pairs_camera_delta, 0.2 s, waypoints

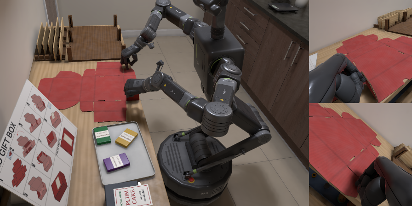R -154 -200 1550, -16 83 54, -91 10 -41, 0, tips 21 44 80, 17 47 124, 6 44 74, -10 40 66, -22 39 60. L -108 -54 1293, -21 38 90, 96 24 12, 0, tips 21 -44 80, 17 -49 125, 6 -44 74, -10 -40 66, -23 -39 60. Base. Camera 853, 7 -77 -63

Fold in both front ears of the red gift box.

R: position x=+0 y=+5 z=+5 rotation rx=+0.4 ry=+0.5 rz=-0.4 thumb thumb_x=+0 thumb_y=+0 thumb_z=+0 index index_x=-1 index_y=+5 index_z=+2 middle middle_x=+0 middle_y=+0 middle_z=+0 ring ring_x=+0 ring_y=+0 ring_z=+0 little little_x=+0 little_y=+0 little_z=+1 | L: position x=-7 y=-15 z=+38 rotation rx=+0.3 ry=+0.0 rz=+0.3 thumb thumb_x=+1 thumb_y=+0 thumb_z=+0 index index_x=+0 index_y=-2 index_z=+1 middle middle_x=+0 middle_y=+0 middle_z=+0 ring ring_x=+0 ring_y=+0 ring_z=+0 little little_x=+0 little_y=+0 little_z=+1 | base forward=+0 left=+0 turn_left=+0.0
